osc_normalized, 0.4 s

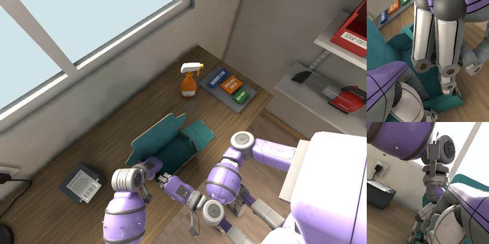R 440 228 889, 61 27 -74, 74 15 66, 0, tips 21 44 80, 17 48 124, 6 43 75, -10 40 66. L 495 229 832, -3 21 -98, -22 95 21, 1, tips 15 -33 124, 17 -52 124, 7 -46 62, -10 -43 56. Base. Camera 359 191 1577, 30 -27 -92, -64 -77 1

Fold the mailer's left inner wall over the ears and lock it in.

[0.056, 0.003, -0.030, 0.000, 0.000, 0.000, 1.00, 0.000, 0.000, 0.000, 0.000, 0.000, 0.000, 0.000, 0.000, 0.000, 0.000, 0.000, 0.000, 0.000, 0.000, 0.000, 0.000, 0.000, 0.000, 1.00, 0.000, 0.000, 0.000, 0.000, 0.000, 0.000, 0.000, 0.000, 0.000, 0.000, 0.000, 0.000, 0.000, 0.000, 0.000]
